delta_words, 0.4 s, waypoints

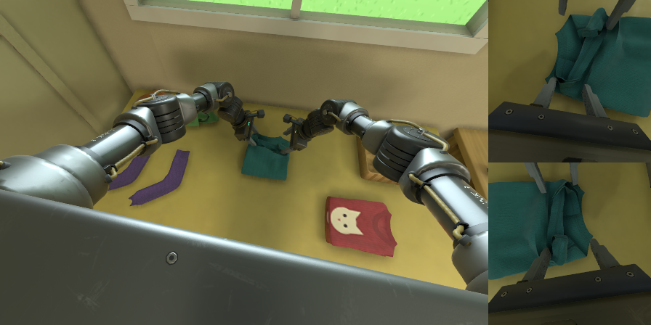R 172 715 508, -38 89 25, 18 -19 96, 76. L 44 721 538, 44 89 7, -19 17 -97, 50. Base. Head 12 60. Camera 1565, 0 87 50, 100 0 0

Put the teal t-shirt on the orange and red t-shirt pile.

R right 8 down 5 away 45 tipaway 8 tipright 2 close 33 L right 7 down 1 away 39 tipaway 9 tipright 2 close 13 B500500500 E500500
